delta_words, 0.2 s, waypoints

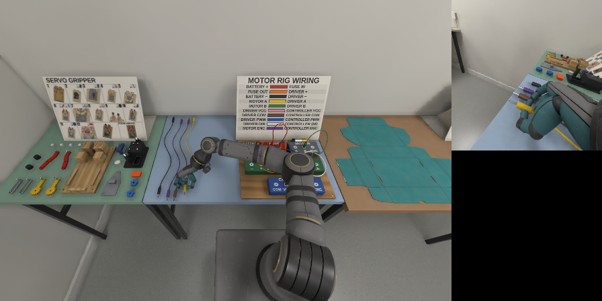R -162 683 332, -1 86 -51, -100 0 1, 1, tips 15 31 90, 15 52 91, 5 37 55. Base. Head 0 52. Camera 701, 0 79 62, 100 0 0

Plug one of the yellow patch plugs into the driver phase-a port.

R up 4 tipaway 0 close 1t500502499i500497499m500501498
